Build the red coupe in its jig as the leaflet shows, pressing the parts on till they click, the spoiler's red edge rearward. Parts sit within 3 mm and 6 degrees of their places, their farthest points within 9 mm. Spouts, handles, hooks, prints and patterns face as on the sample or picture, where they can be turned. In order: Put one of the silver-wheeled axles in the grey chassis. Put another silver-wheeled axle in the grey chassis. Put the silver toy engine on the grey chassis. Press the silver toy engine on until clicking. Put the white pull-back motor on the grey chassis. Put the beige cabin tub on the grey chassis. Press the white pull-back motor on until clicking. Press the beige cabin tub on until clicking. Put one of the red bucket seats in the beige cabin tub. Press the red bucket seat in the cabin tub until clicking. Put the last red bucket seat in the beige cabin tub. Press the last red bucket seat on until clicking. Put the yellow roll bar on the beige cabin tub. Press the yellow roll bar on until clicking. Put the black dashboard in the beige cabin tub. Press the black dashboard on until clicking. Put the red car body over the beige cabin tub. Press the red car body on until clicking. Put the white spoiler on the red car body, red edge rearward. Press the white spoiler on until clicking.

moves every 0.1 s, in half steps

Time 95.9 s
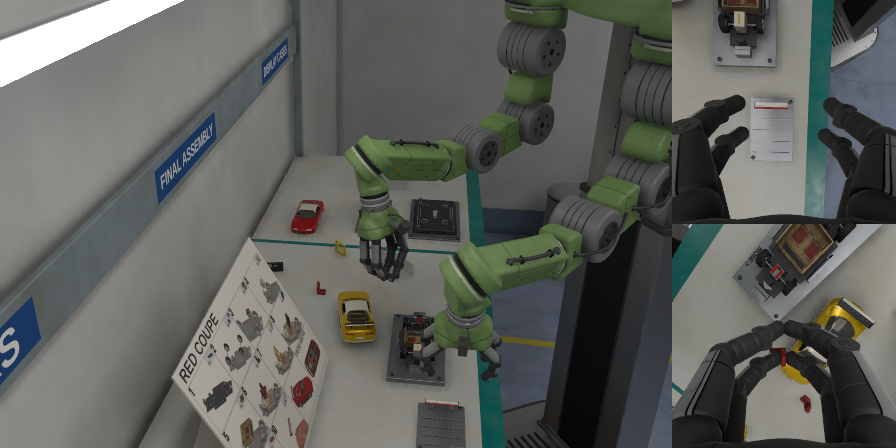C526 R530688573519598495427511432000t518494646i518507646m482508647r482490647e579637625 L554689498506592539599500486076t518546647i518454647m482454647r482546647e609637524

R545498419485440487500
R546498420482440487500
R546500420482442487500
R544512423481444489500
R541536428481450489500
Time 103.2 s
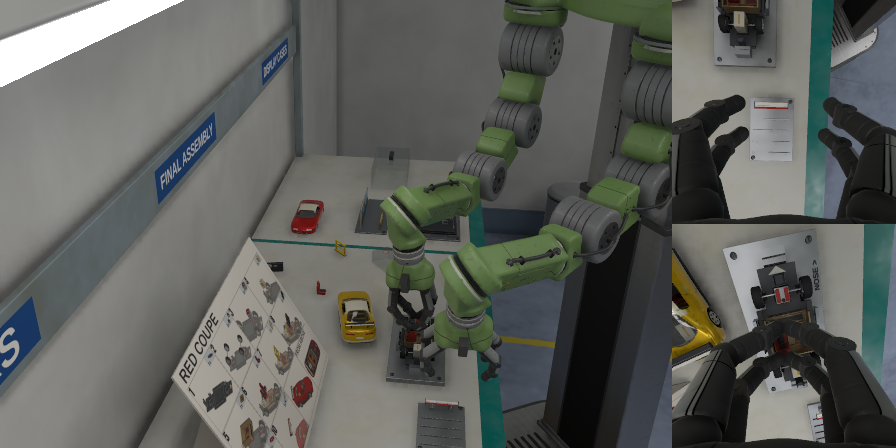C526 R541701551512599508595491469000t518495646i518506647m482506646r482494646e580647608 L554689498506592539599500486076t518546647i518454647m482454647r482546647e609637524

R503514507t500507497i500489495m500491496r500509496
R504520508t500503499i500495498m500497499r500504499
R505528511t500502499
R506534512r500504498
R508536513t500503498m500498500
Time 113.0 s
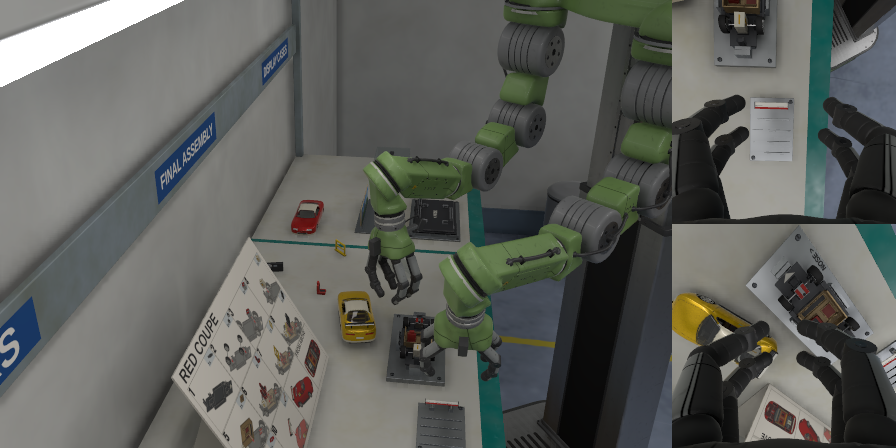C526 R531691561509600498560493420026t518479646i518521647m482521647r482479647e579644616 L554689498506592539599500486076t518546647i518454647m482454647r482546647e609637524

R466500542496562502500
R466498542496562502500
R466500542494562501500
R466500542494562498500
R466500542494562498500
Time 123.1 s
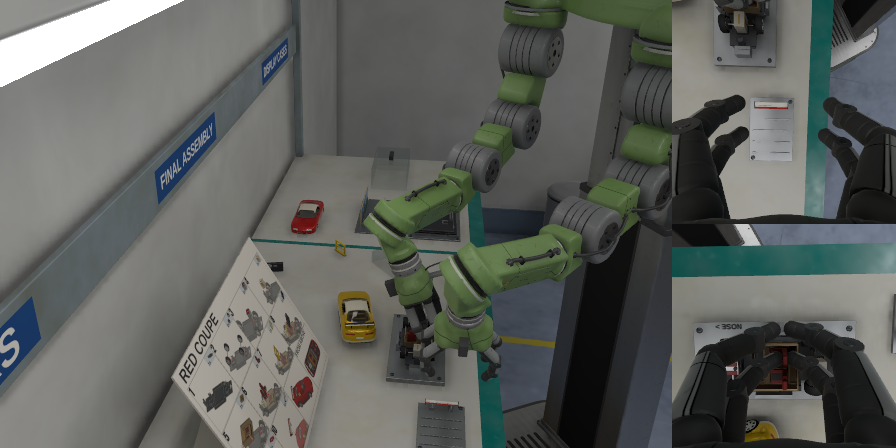C526 R550705545537593495487500401005t518489643i518509645m482509647r482492647e577641608 L554689498506592539599500486076t518546647i518454647m482454647r482546647e609637524

Rt500513495i500483491m500474486r500526486
Rt500530481i500461469m500456466r500544465
Rt500534476i500457460m500451456r500549455
Rt500521486i500470476m500461470r500539470
Rt500500499i500495497m500485491r500514491
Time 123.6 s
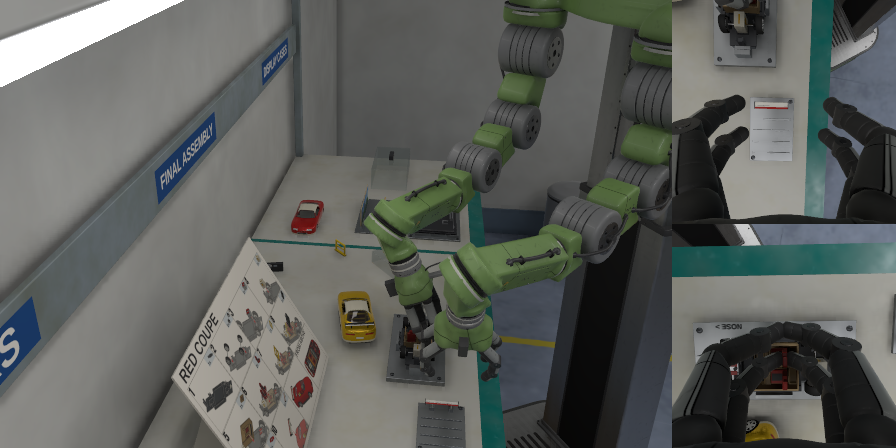C526 R550705545537593495487500401000t518495641i518504642m482508646r482493646e577642608 L554689498506592539599500486076t518546647i518454647m482454647r482546647e609637524

Rt500484504i500516505m500506500r500493500
Rt500482504i500519505m500510500r500490500
Rt500486503i500517505m500511501r500490500
Rt500495501i500508502m500507501r500493501
Rt500501501i500501501m500503501r500498501
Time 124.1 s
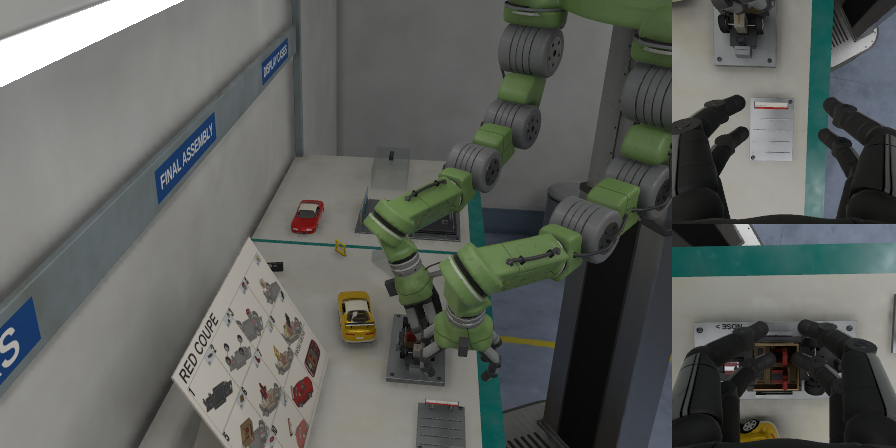C526 R550705545537593495487500401028t518478645i518522647m482515646r482482646e577642608 L554689498506592539599500486076t518546647i518454647m482454647r482546647e609637524

Rt500502501i500498500
Rt500503501m500503502
Ri500498500
R500498503499498502500t500502500i500498500
R502490504496492502500
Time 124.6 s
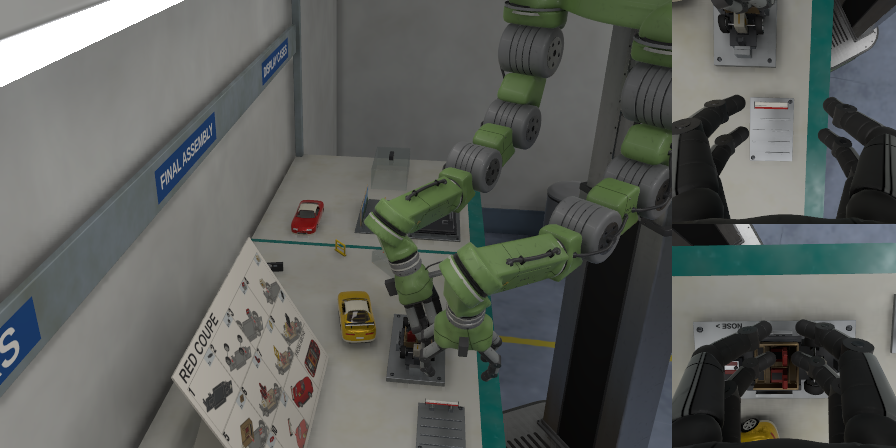C526 R550705546537593495488500401022t518481646i518519647m482515647r482483647e577642608 L554689498506592539599500486076t518546647i518454647m482454647r482546647e609637524

R504480505495484504500t500501500i500498499m500504501
R503480507493468507500t500501500m500502500
R503484510488454511500t500501500m500499499
R502490511486442512500t500501500
R502494511486438512500t500501500i500499500
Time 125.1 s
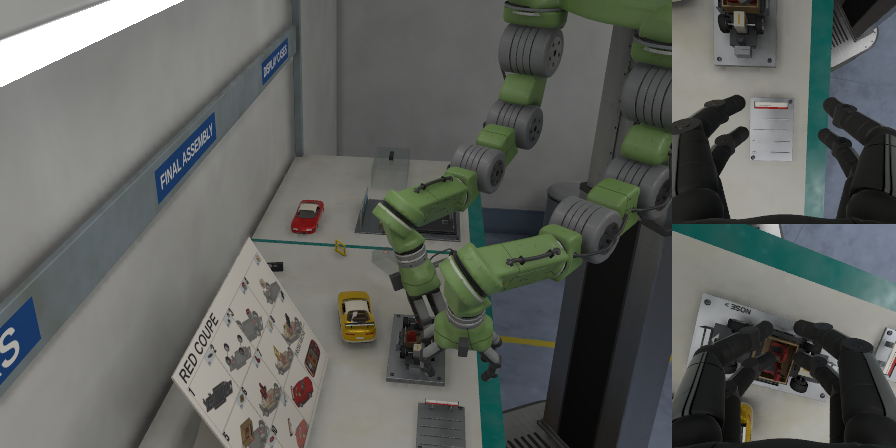C526 R550701547530595499524491403019t518483646i518517646m482517647r482483647e579643609 L554689498506592539599500486076t518546647i518454647m482454647r482546647e609637524

R500496510486436512500
R499498512488434514500
R498496510491434513500
R497496508492434511500
R497496508493434510500
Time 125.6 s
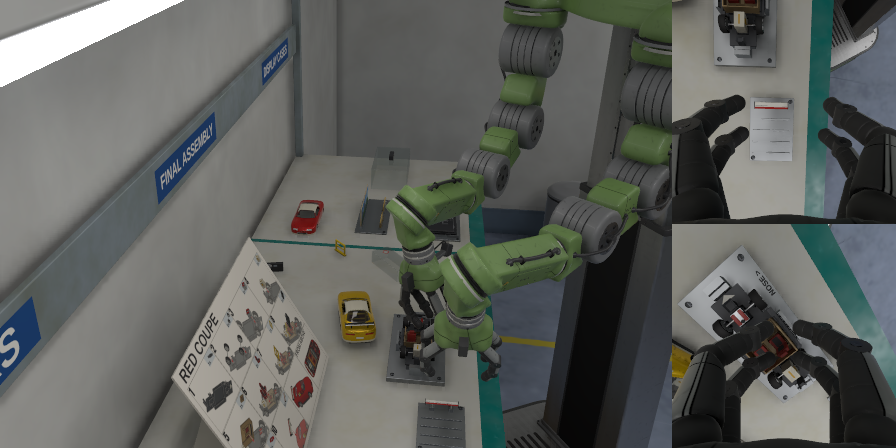C526 R549701549519598504574488434018t518483646i518517646m482517646r482483647e582646609 L554689498506592539599500486076t518546647i518454647m482454647r482546647e609637524

R497498508494436508500
R495498507497442508500
R495498504498452506500
R498498503499470504500
R499500504499488502500
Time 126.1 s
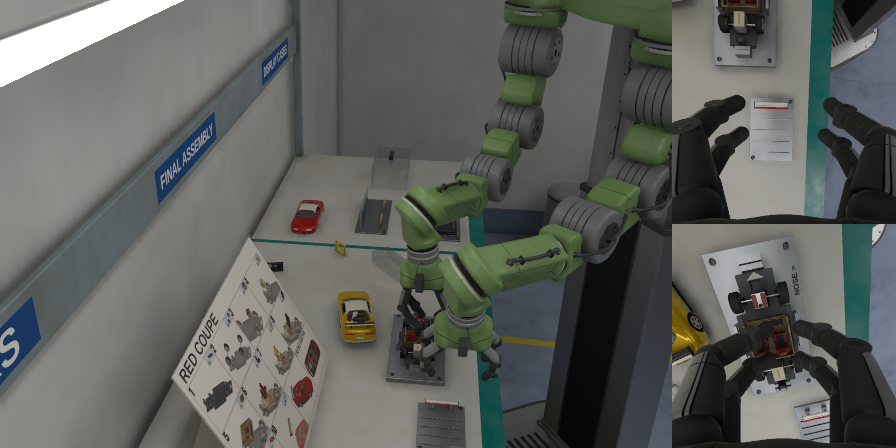C526 R548701550512599508595491469018t518483646i518516646m482517646r482483647e584648608 L554689498506592539599500486076t518546647i518454647m482454647r482546647e609637524

hold
hold
Rt500502500i500499500m500498500r500503499
R502498501500502500500t500504500i500496500m500495500r500506499
R502500501t500504500r500506500
Rt500504500i500496500m500495500
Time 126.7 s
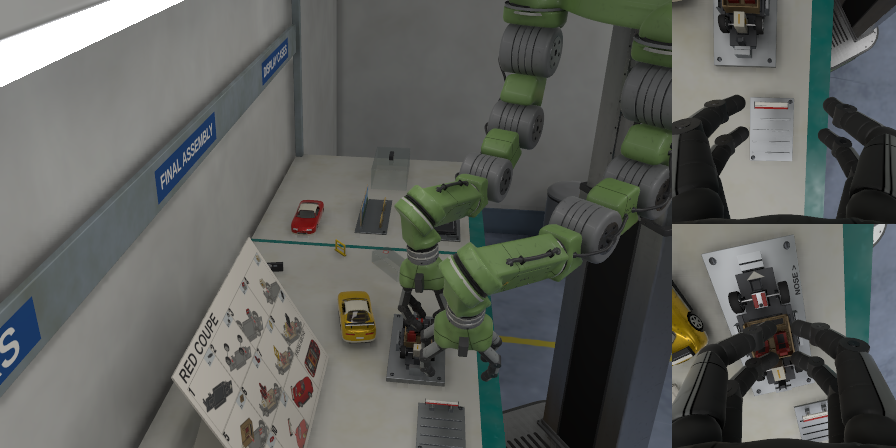C526 R548701550512599508595491469012t518486646i518514646m482514647r482487646e584648608 L554689498506592539599500486076t518546647i518454647m482454647r482546647e609637524

Rt500504500i500496500m500495500r500504500
Rt500504500i500496500m500495500r500505500
R502500504t500504500i500496500m500495500r500505500
R502502504t500504500i500496500m500495500r500505500
R500504503t500504500i500495500m500496500r500504500
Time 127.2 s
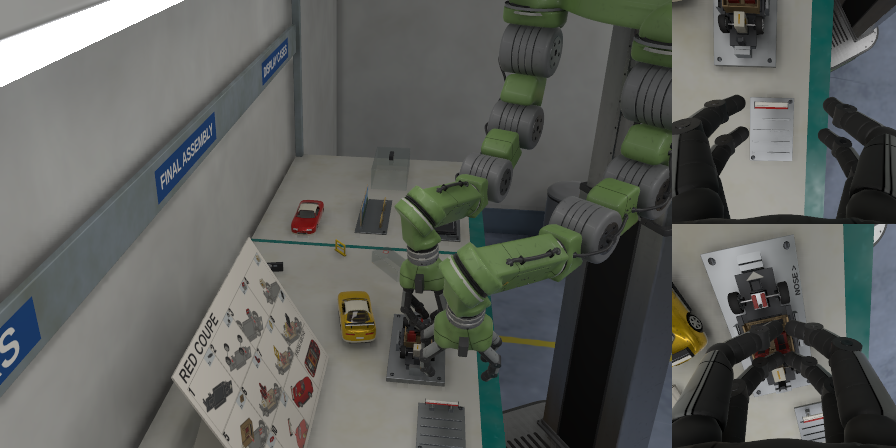C526 R548701550512599508595491469000t518492646i518509646m482507647r482493647e584648609 L554689498506592539599500486076t518546647i518454647m482454647r482546647e609637524

R500508503t500504500
R501514506t500510495i500485493m500483492r500517492
R504522508t500516491i500477486m500474485r500525486
R504528512503500500500t500508496i500487493m500484492r500515493
R504536515t500501499i500497498m500492497r500506498
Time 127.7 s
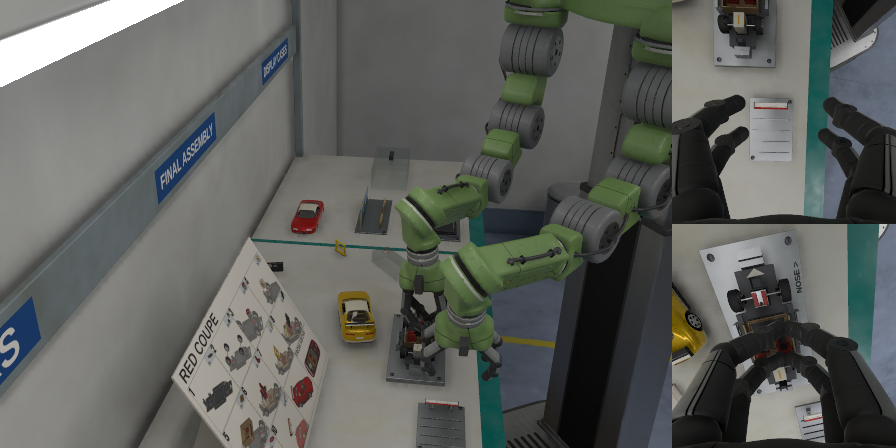C526 R547702550511599506595492469000t518495646i518506646m482508647r482495646e584649609 L555689498506592539599500486076t518546647i518454647m482454647r482546647e609637524

R505536513t500500499i500498499m500492497
R505536513
hold
Rr500505499
R506532512
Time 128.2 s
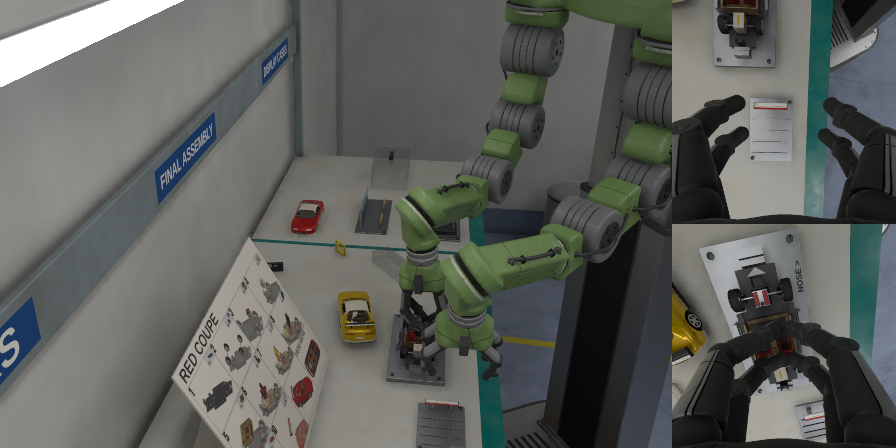C526 R547702550510599505595492469000t518493646i518507646m482510646r482496645e584649609 L555689499506592539599500486076t518546647i518454647m482454647r482546647e609638524

R508516510
R508502506
R505500503
hold
R505502506
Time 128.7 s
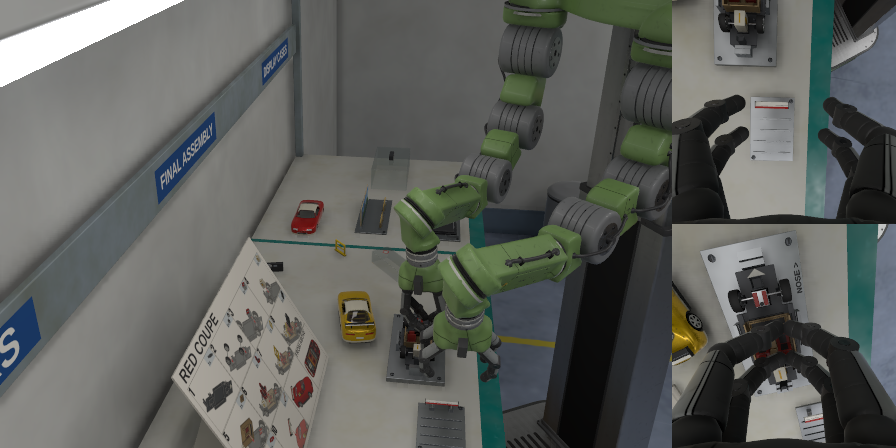C526 R547702550512599508595491469000t518493646i518507646m482509647r482495646e584648609 L554689498506592539599500486076t518546647i518454647m482454647r482546647e609637524

hold
Rr500505498
Rt500499500i500500499m500496498r500501499
R503500502t500493501i500506500m500503499r500494500
R503488502t500490501i500510501m500508499r500489500
